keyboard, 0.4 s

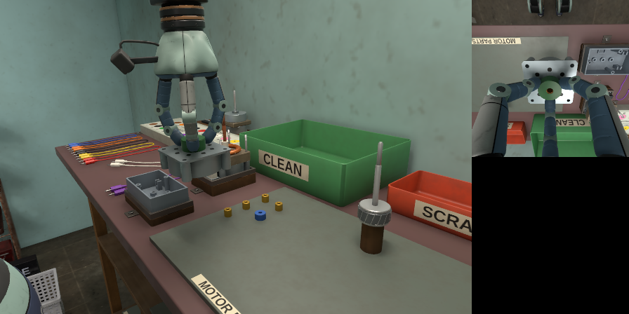R -70 124 480, 0 100 0, -9 0 100, 31, tips 0 -25 146, 20 11 146, -19 11 146. Base. Camera 300, -1 31 95, 100 5 0

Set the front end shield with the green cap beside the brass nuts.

> a2 f82 s7 x14
